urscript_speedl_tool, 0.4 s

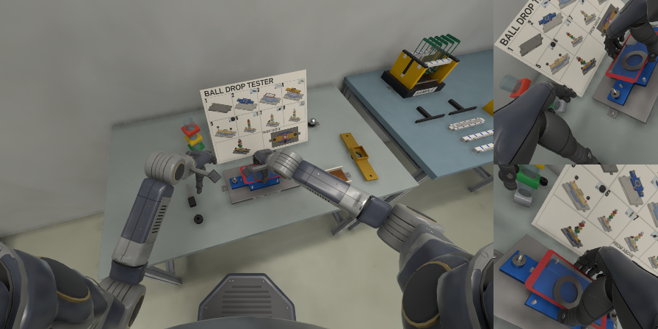R 51 669 418, -5 100 0, -28 -2 96, 73, tips 16 3 124, 21 90 125, 4 91 125, -13 91 122, -27 87 109. L -137 600 360, 0 100 0, -26 0 -96, 96, tips 15 12 123, 24 -106 124, 6 -106 126, -10 -40 66, -21 -39 59. Base. Head 0 56. Camera 734, 0 83 56, 100 0 0

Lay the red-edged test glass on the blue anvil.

speedl(in_tool([-0.003, 0.000, 0.025, 0.01, -0.09, -0.02]), a=5) # right
rq_move(101) # right
set_thumb([0.000, 0.000, 0.000]) # right
set_index([0.000, 0.000, 0.000]) # right
set_middle([0.000, 0.000, 0.000]) # right
set_ring([0.000, 0.000, 0.000]) # right
set_little([0.000, 0.000, 0.000]) # right
speedl(in_tool([0.000, 0.000, 0.001, 0.00, 0.00, 0.00]), a=5) # left
rq_move(0) # left
set_thumb([0.000, 0.000, 0.000]) # left
set_index([0.000, 0.000, 0.000]) # left
set_middle([0.000, 0.000, 0.000]) # left
set_ring([0.000, 0.000, 0.000]) # left
set_little([0.000, 0.000, 0.000]) # left
set_base([0.000, 0.000, 0.000])
set_head([0.00, 0.00])
